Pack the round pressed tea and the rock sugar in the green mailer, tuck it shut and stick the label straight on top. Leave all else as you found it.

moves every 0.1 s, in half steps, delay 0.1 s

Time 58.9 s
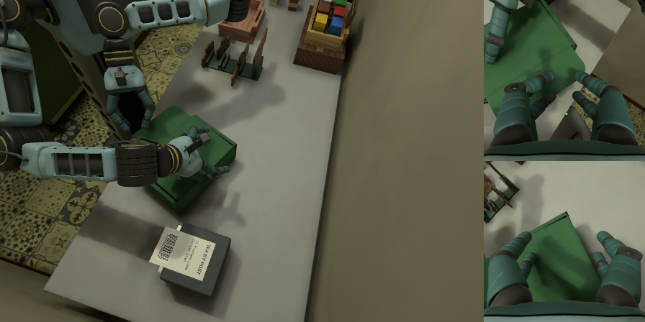C561 R492641331551567554549529418094t519445631i519555631m481555631r481445631e393628321 L444635346513580441404496474026t519521632i519479631m481479631r481521631e501595420

L477528523501514491500
L488536513
L498542505
L504542499
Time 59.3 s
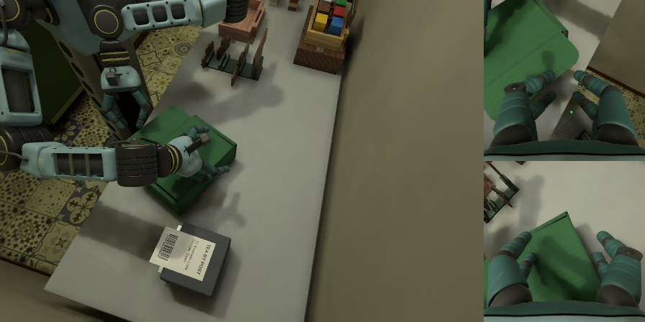C561 R492641331551567554549529418094t519445631i519555631m481555631r481444631e393628321 L441640349513580441402500479026t519521632i519479631m481479631r481521631e501596419

R501498502501502502500 L508540497
R503496503506508506500 L509536497500502500500
R505492502510516511500 L509534497498502501500
R507490502514522516500 L511530496497504499500
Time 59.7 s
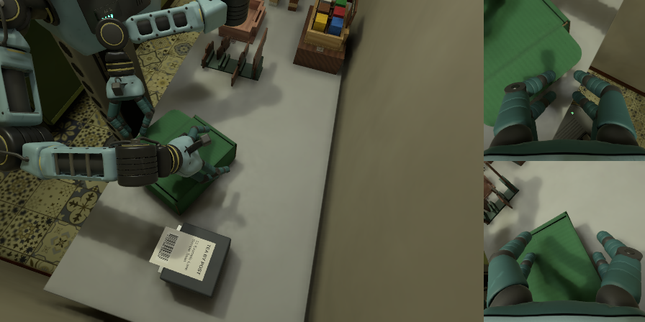C561 R492641331551567554545533417094t519445631i519555631m481555631r481444631e394628321 L442646348512579440402500480024t519521632i519480631m481479631r481521631e501599420

R508488499518526519500 L511526496496504499500
R510488498520526520500 L511518496496506499500i500497501
R512488498520526520500 L509510497494506500500
R512490498520526520500m500499500 L508502497491508499500i500494502
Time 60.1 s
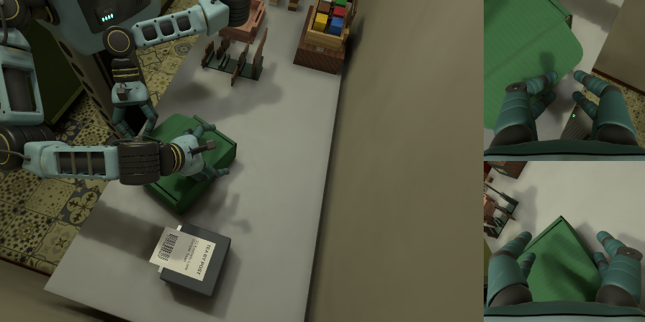C561 R494639330551567554530545416094t519445631i519555631m481557631r481444631e396627321 L444649347511578438401500483021t519521632i519483629m481479631r481521631e502600422

R513492495520526520500 L506492498489510498500i500493503
R513492495518526521500 L506486500487510498500i500492503
R513494495518524519500m500497500 L508480499487510498500i500492503
R512494498514520516500m500496501 L508476499487512500500i500492502
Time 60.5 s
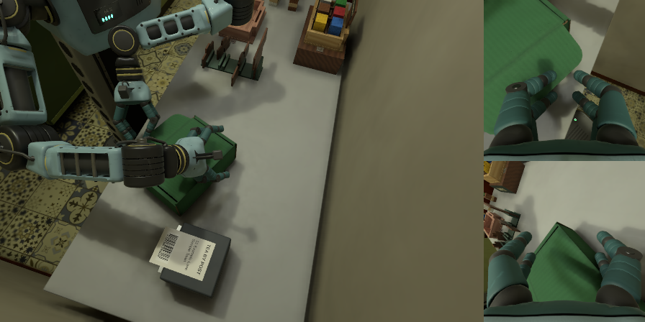C561 R496638329551567554513556418094t519445631i519555631m481559630r481444631e399626321 L445647347508574433401500488025t519521632i519479632m481483630r481521631e505599424

R508496499511516513500m500495501 L509474497489512500500m500495502
R503496501507512508500m500493502 L511470496491510499500i500500499
L514468493493510498500i500503499m500490503
R498498505m500492502 L519468489495506498500i500504499m500487504
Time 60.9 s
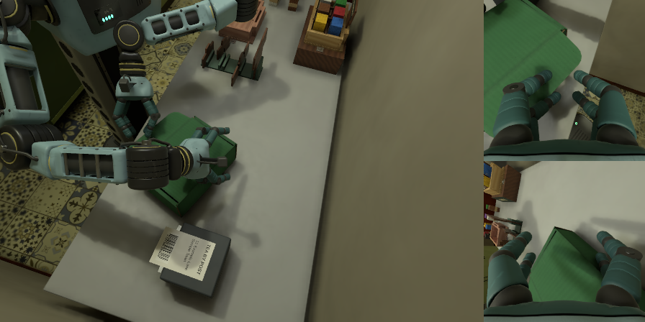C561 R497638328551567554505560420094t519445631i519555631m481560630r481444631e400625321 L445643347505570429400500493029t519521632i519476632m481489628r481521631e507598426

Rm500491502 L522470485i500503499m500483504
Rm500490503 L525472480497500499500m500480505
Rm500489503 L528474477497498499500m500477505
Rm500489503 L527476480500498500500m500477505
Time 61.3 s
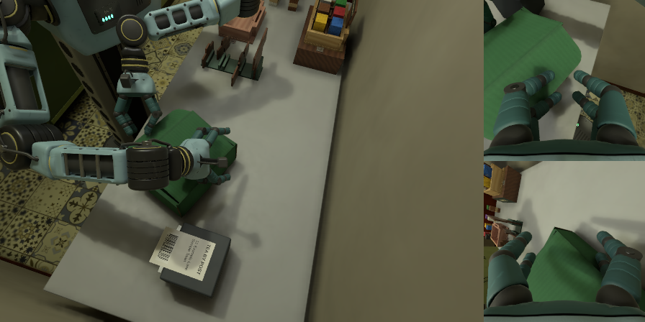C561 R498638328551567554505561421094t519445631i519555631m481557631r481444631e400625321 L448639344504570428400500494025t519521632i519479631m481483630r481521631e508595427

Rm500490502 L525478480502496499500m500481503
L524478483504494501500
L522480484506494500500
Rm500496500 L520488484506492500500m500494500
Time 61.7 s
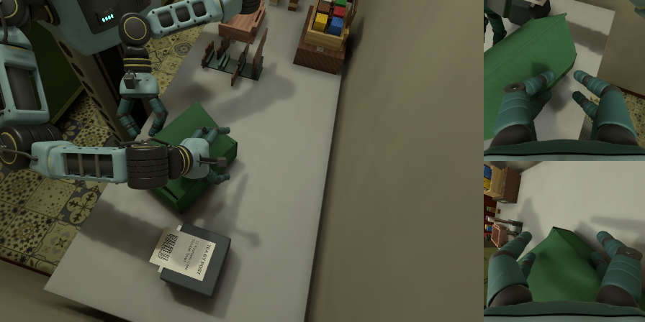C561 R497638328551567554504561421094t519445631i519555631m481552632r481444631e400625321 L452636341506571430400500491025t519521632i519480631m481470633r481521631e508593427

Rm500497500 L518494485506490500500m500497500
Rm500498500 L516498486504490501500i500498501m500500499
R497498503498500501500m500499500 L514502486504490501500m500502499
R495500504497496497500m500499500 L511504490504492501500i500495502m500503499
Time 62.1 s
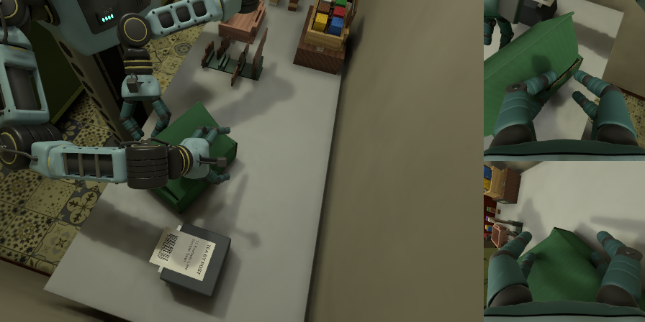C561 R497638328551567554504561421094t519445631i519555631m481552632r481444631e400625321 L454636339510573433401500486021t519521632i519484630m481470632r481521631e507593425

R493500505494494496500m500499500 L509506495i500493502m500506499
R492500507492492495500m500499500 L506508498502496499500i500491502m500507499
R490500508491490493500m500501500 L503510501i500490503m500506500
R490502508490488491500 L499514503500498500500i500489503m500504500
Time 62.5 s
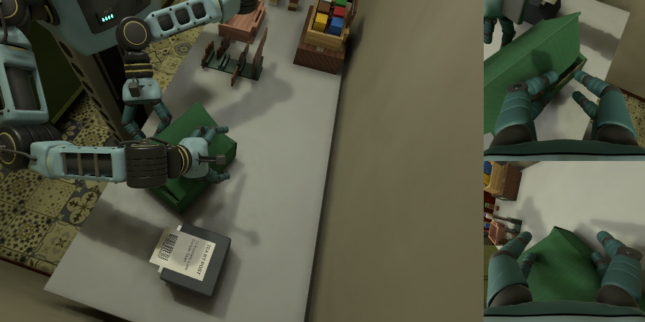C561 R497638329551567554510558419094t519445631i519555631m481553631r481444631e399625321 L455637338511574434401500484021t519521632i519484630m481477631r481521631e506593425

R488502507490486489500m500501500 L498518505i500488503
R488502507488486490500 L496520506i500488503
R488504507488486490500r500501500e493508505 L498520505i500488503
R488504507488486490500m500501500 L498522505i500488502
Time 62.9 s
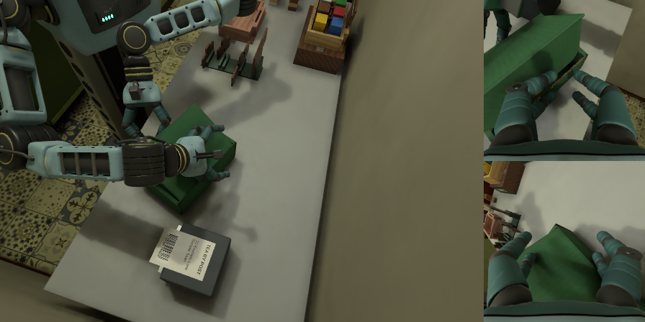C561 R495638330551567554519553417094t519445631i519555631m481554631r481444631e398626321 L454640338511574434401500483023t519521632i519481631m481479631r481521631e506594424

R488504507490486489500 L498522505i500488502
R489506506490486489500 L494518506i500488502
R491506505490488491500 L491512510
R494506506488488491500m500500499r500501501 L485504512i500489501
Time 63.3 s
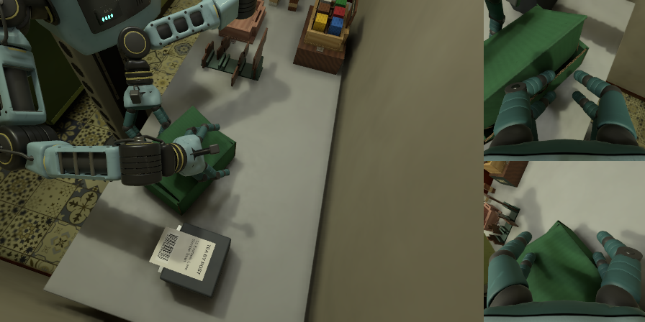C561 R494639330552566554527547416094t519445631i519555631m481555631r481444631e396627321 L453643339511574434401500483027t519521632i519478632m481479631r481521631e506596424

R496506508488488491500 L480498516i500491501
R499508509488484490500r500502501 L479492518
R502508510486482486500 L482488521i500495500
R504508511483480483500 L491482527i500503499
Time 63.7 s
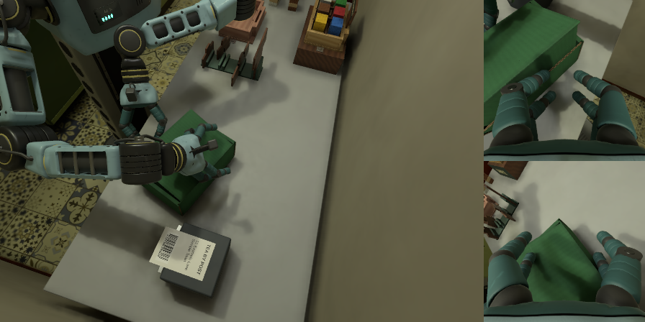C561 R494640331551567554536540416094t519445631i519555631m481555631r481444631e396627321 L450643342511574434401500483035t519521632i519470633m481479631r481521631e505596424

R504506511482478481500 L502480533i500508499
R504506511483480483500 L514476539i500508499
R504508511486482486500m500500501r500502500 L525472546
R503510509490486491500 L537468550
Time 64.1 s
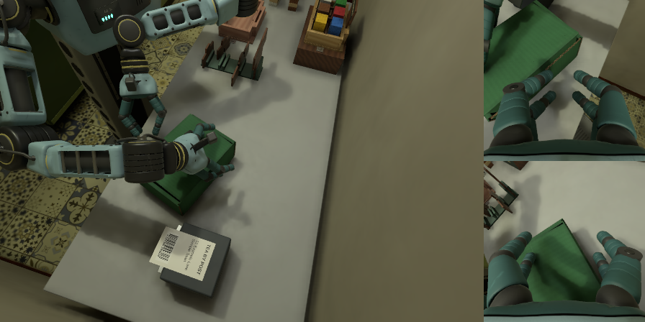C561 R495641332551567554548529418094t519445631i519555631m481555631r481444631e396628322 L452639347511574434401500483027t519521632i519477632m481479631r481521631e508594427

R501512508494490494500r500502500 L542466553
R499512504494494496500 L546466551
R499510503 L546468549
L540472545
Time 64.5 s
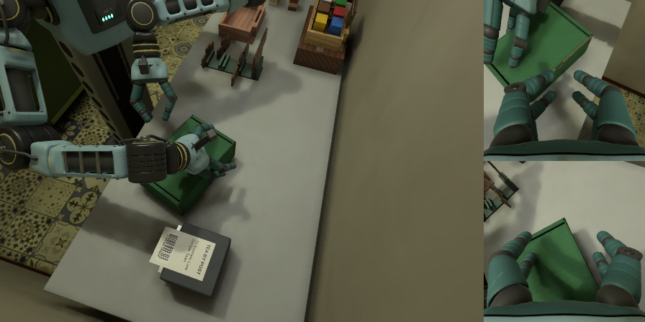C561 R495643333551567554553526419094t519445631i519555631m481555631r481444631e396628322 L459634355511574434401500483026t519521632i519478631m481479631r481521631e515592436

L534478536
R499494498 L524484525
R498484494 L514490514
R498468488
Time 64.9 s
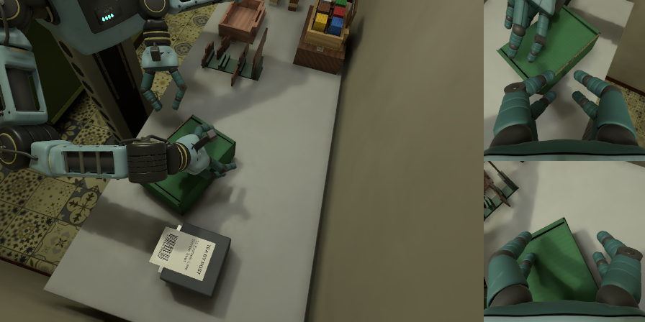C561 R495642333551567554553525419094t519445631i519555631m481555631r481445631e396628322 L463631360511574434401500483026t519521632i519478631m481479631r481521631e518590442

R497456486
R498462490r500499500 L499498504
R498476494
hold
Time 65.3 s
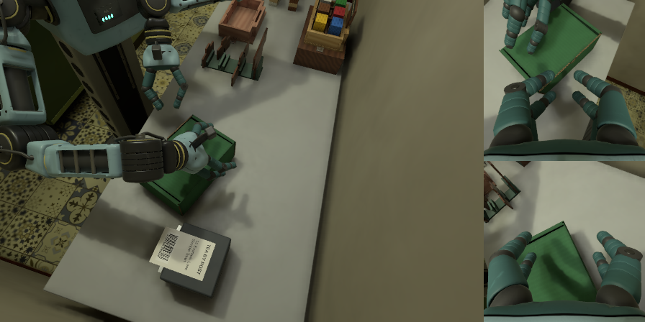C561 R495637331551567554553525419094t519445631i519555631m481555631r481445631e397626321 L464631360511574434401500483026t519521632i519478631m481479631r481521631e518590442

hold
hold
hold
R499484498
R499470492
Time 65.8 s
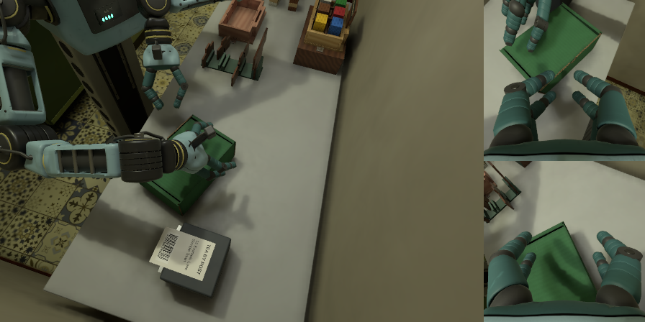C561 R495636330551567554553525419094t519445631i519555631m481555631r481445631e397625320 L464631360511574434401500483026t519521632i519478631m481479631r481521631e518590442

R499468492
R498476494
hold
hold
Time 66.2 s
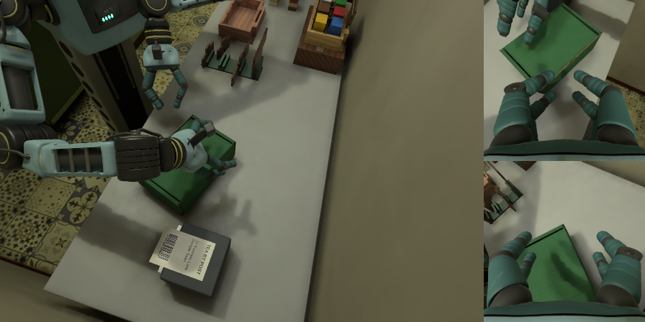C561 R494632329551567554553525419094t519445631i519555631m481555631r481445631e398624320 L464631360511574434401500483026t519521632i519478631m481479631r481521631e518590442

hold
R501498502
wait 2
R501498497503506501500t500505500i500494500m500495500r500506500 L511498502t500494500i500506500m500506500r500495500
R501498491505512502500t500511500i500488500m500489500r500512500 L529496502500502500500
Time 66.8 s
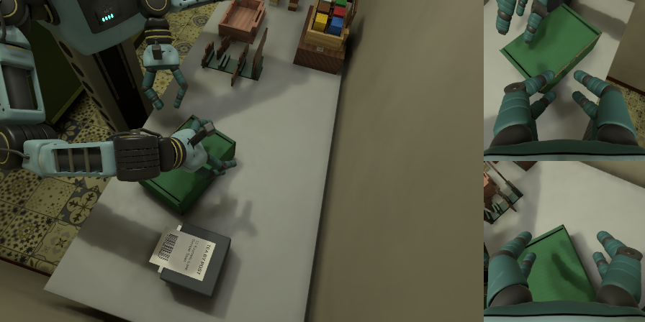C561 R495632328551567554553525419092t519446631i519554631m481555631r481446631e398623319 L464631360511574434401500483024t519520632i519480631m481480631r481520631e518590442

R503498480512522504500t500511500i500488500m500489500r500512500 L559492504500504500500t500494500i500506500m500506500r500495500
R504496471517530507500t500511500i500488500m500489500r500511500 L587488505500506500500t500495500i500506500m500506500r500495500
R506496464520536508500t500511500i500488500m500489500r500511500 L608484505500506500500m500504500r500495500
R509496461522540509500t500511500i500488500m500489500r500512500 L624484506500508500500t500496498i500506498m500506498r500495498
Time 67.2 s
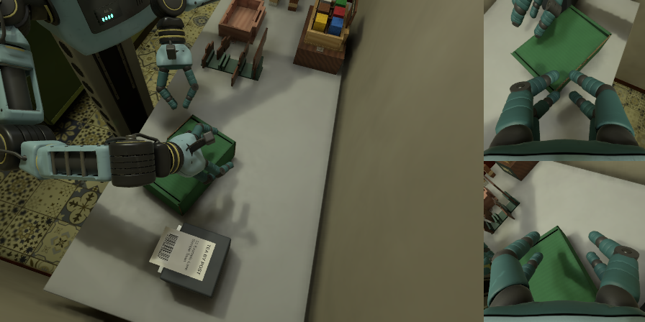C561 R496632324557564551540533415063t519461631i519540631m481541632r481460631e397624319 L475630360509575434401500486009t519512632i519487631m481487631r481514631e522589453

R508496459523542511500t500512500i500488500m500489500r500512500 L630482506497508499500t500500499i500501500m500501500r500498500
R508496459523544511500t500512500i500488500m500489500r500512500e495508504 L632482505497508499500
R508496457523544511500t500511500i500489500m500488500r500512500 L634482507499508498500t500501501
R508496459525544510500t500506500i500494500m500493500r500506500 L634480505500508500500
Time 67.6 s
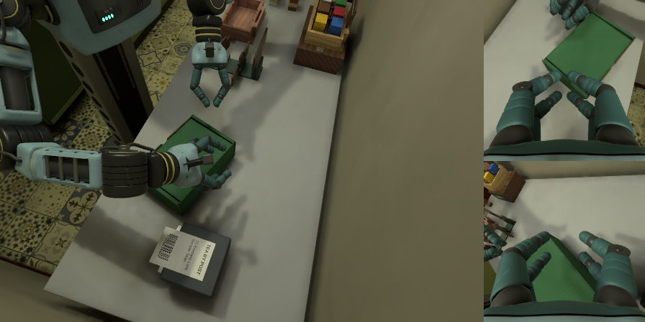C561 R497631317564562545517546413034t519475632i519526631m481528632r481474631e396624319 L496627361506574434400500491008t519512631i519488631m481488631r481512631e524589467

R510496456524546508500t500504500i500495500m500494500r500505500 L634480505500508500500
R508496457522546509500t500504499i500496499m500495499r500504499 L632480505500508500500
R508496457523544511500t500501500i500498500r500502500 L628482507499508498500
R508494459523544511500r500501500 L617484506497506499500
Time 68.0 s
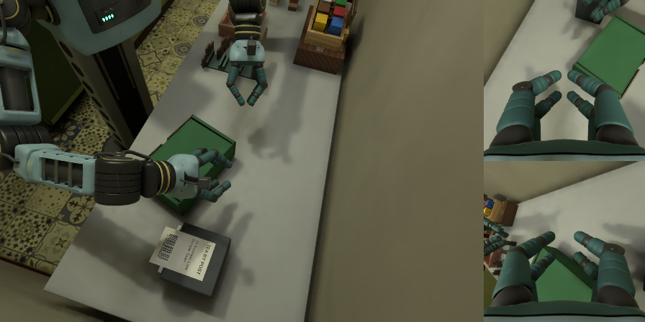C561 R499631310571560537493558419024t519480631i519521631m481522631r481479631e395625319 L517624361503575434400500495008t519512631i519488631m481488631r481512631e525589474

R510494458523544511500t500499500m500499500 L593488505497506499500
R508496457524544508500 L567492503
R508496457524544508500 L539494503
R508494457524544508500
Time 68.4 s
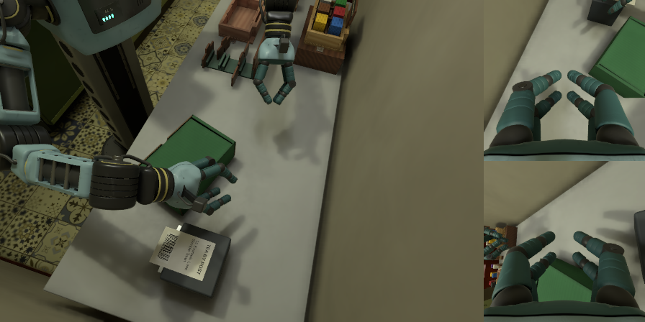C561 R501630302575560527471567432025t519479631i519521631m481521631r481479631e395624319 L530623361501574433400500498008t519512631i519488631m481488631r481512631e525589475

R508494457523544511500
R510494458523544511500
R510494458523546511500
R510494458523546511500
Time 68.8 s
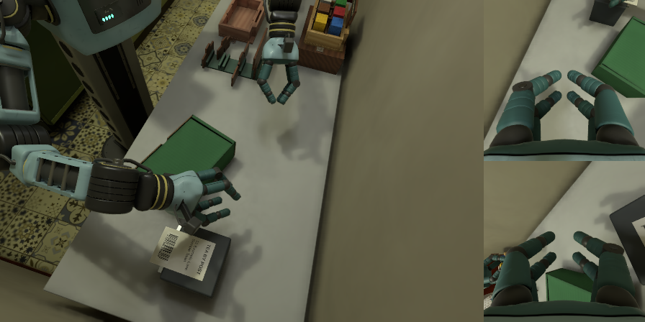C561 R503630295577562517452573451025t519479631i519521631m481521631r481479631e396622318 L531623361501574433400500498008t519512631i519488631m481488631r481512631e525589475

R510494458523544511500
R508494459523544511500
R508494459522544509500
R508494457522544509500
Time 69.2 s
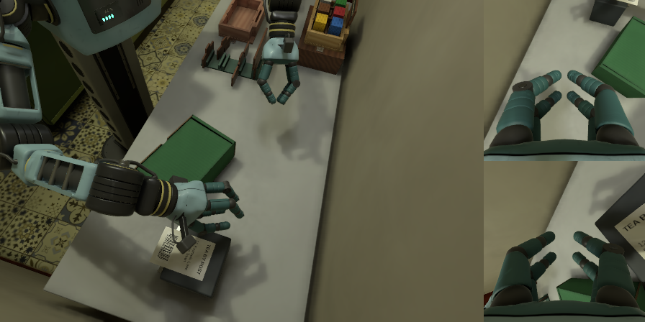C561 R504629288576565506439575474025t519479631i519521631m481521631r481479631e399620318 L531623361502574433400500498008t519512631i519488631m481488631r481512631e525589475

R510494458522544509500
R509494461522542509500
R508494469517534507500
R504496477513524506500
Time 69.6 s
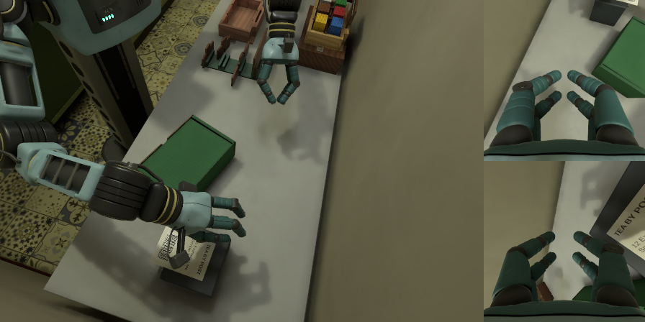C561 R506629281573568498432573498025t519479631i519521631m481521631r481479631e403618317 L531623361502574433400500498008t519512631i519488631m481488631r481512631e525589475

hold
hold
hold
R499498503500502500500
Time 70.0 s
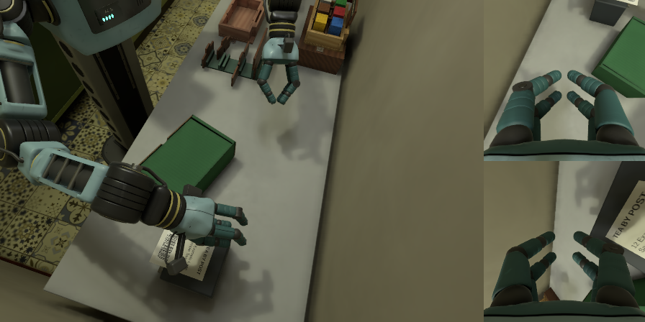C561 R506628279572569496431572504025t519479631i519521631m481521631r481479631e404616317 L531623361502574433400500498008t519512631i519488631m481488631r481512631e525589475

hold
hold
hold
B499500499
B493502490
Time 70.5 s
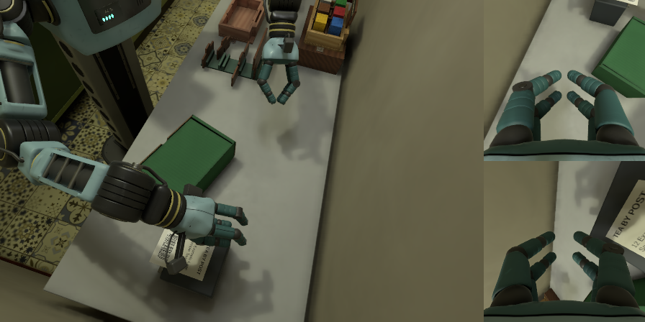C561 R506628279572569495431572505025t519479631i519521631m481521631r481479631e404617317 L531623361502574433400500498008t519512631i519488631m481488631r481512631e524589475

B483506473
B472511456
B465514445
B463514443
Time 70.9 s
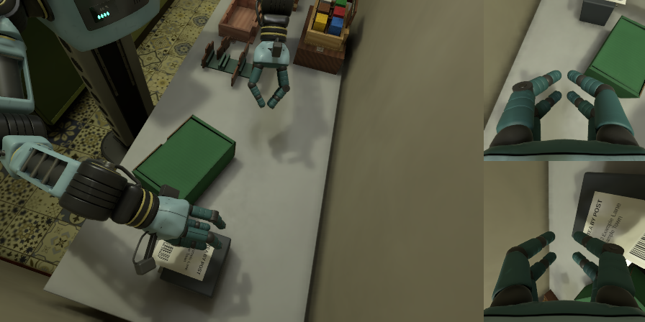C561 R486629278571570488431572511025t519479631i519521631m481521631r481479631e384617328 L519623357495574433400500508008t519512631i519488631m481488631r481512631e523589471

B467512448
B475509460
B486505477
hold
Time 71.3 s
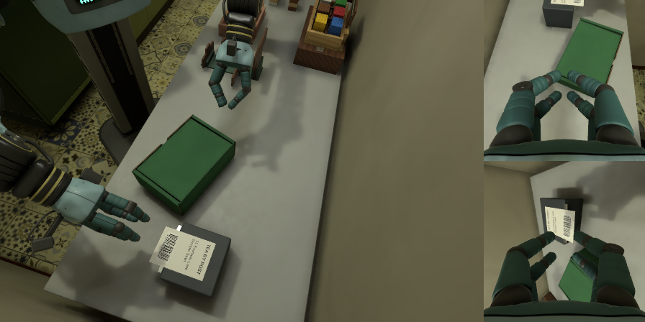C561 R455628281569569478434572521025t519479631i519521631m481521631r481479631e365616342 L499622355486574434402500522008t519512631i519488631m481488631r481512631e519589466

hold
hold
hold
hold
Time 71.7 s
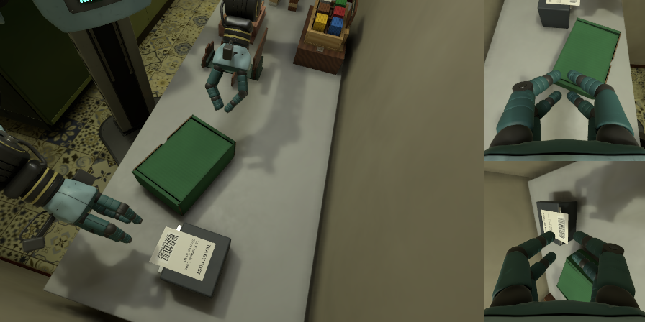C561 R455629280568570478434572521025t519479631i519521631m481521631r481479631e365617342 L499623354485574435402500522008t519512631i519488631m481488631r481512631e520589466

hold
hold
hold
R503506501
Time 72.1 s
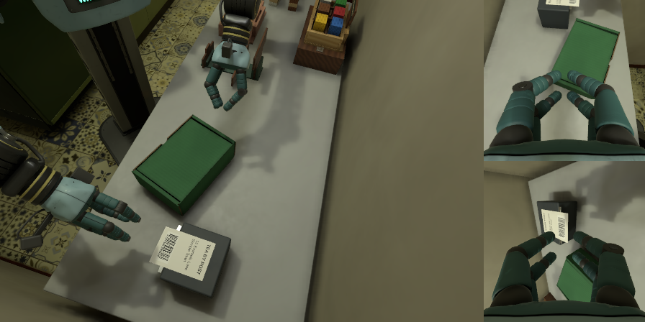C561 R455628280569569478434572521025t519479631i519521631m481521631r481479631e365617342 L499623354485574434402500522008t519512631i519488631m481488631r481512631e520589466

R509516501
R518532498
R530548494
R535554491
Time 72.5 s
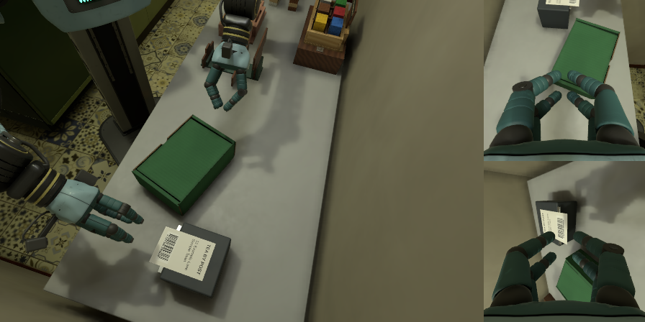C561 R457632280569569478434572521025t519479631i519521631m481521631r481479631e367617343 L499623354485574434402500522008t519512631i519488631m481488631r481512631e520589466

R539554490500498500500
R540544492 L499498503
R540536492
R538524493
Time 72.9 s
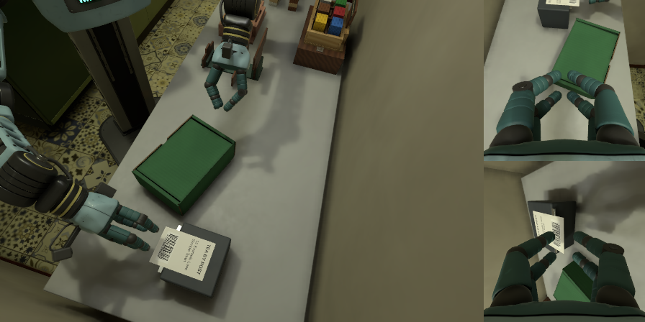C561 R463640278569570479434572521025t519479631i519521631m481521631r481479631e374617344 L499623354485574434402500522008t519512631i519488631m481488631r481512631e520589466

R535516491
R528510494
R520506497
R510502498
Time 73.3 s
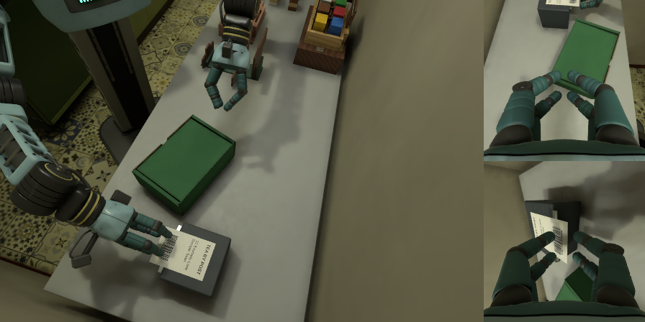C561 R469643277569570479433572521025t519479631i519521631m481521631r481479631e380615344 L499623354485574434402500522008t519512631i519488631m481488631r481512631e520589466

hold
hold
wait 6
R497496503t500505500i500494500m500495500r500505500
R499494503
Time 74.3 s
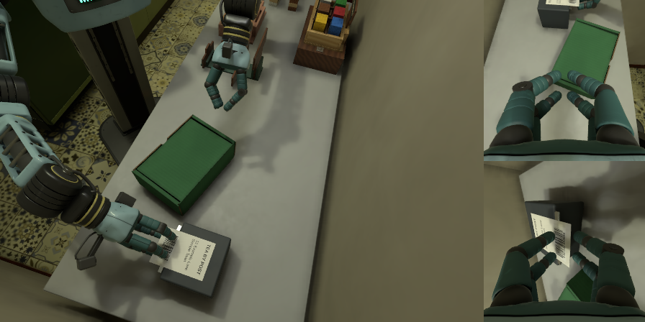C561 R470643276569570479434572521025t519479631i519521631m481521631r481479631e380614344 L499623354485574434402500522008t519512631i519488631m481488631r481512631e520589466

R499492503t500505500i500494500m500495500r500505500
R501488502t500505500i500494500m500495500r500505500
R503486501t500505500i500494500m500495500r500505500
R503486501t500505500i500494500m500495500r500505500
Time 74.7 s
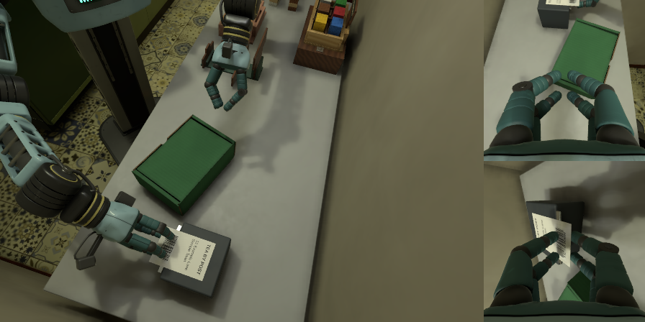C561 R470642276569570479434572521011t519486631i519513631m481515631r481485631e381613344 L499623354485574434402500522008t519512631i519488631m481488631r481512631e520589466

R503486501t500505500i500494500m500495500r500505500
R503486501t500505500i500494500m500495500r500505500
R503488501t500505500i500495500m500495500r500505500
R501490502t500502500m500495500r500505500
